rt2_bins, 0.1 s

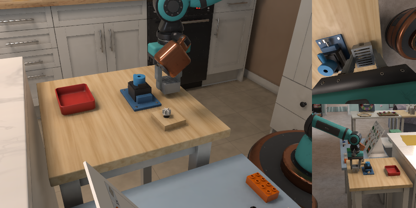R 636 -143 35, 0 0 -100, -100 -6 0, 49. Camera 927 533 378, -31 -82 -49, -94 35 1

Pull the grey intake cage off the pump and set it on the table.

0 128 128 127 128 128 128 175
